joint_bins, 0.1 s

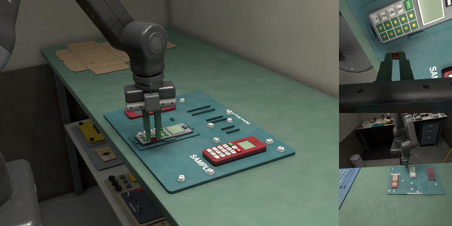R joints -25 40 105 0 35 -54, 452 108 49, -1 0 -100, 98 -19 0, 12. Torso joints 455. Base. Camera 197 -777 507, 29 87 -40, 94 -35 -6

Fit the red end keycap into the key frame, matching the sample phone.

127 129 125 129 129 91 21 128 128 128 128
